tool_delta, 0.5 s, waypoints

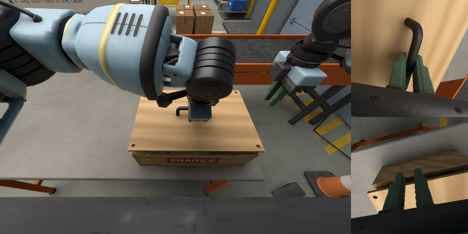R 291 275 275, 0 100 -1, -2 -1 -100, 15. L 56 304 261, 1 91 41, 0 -41 91, 11. Base. Head 0 53. Camera 479, 0 80 60, 100 0 0

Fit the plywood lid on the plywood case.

R500500500 L500498503500500500489 B500500500
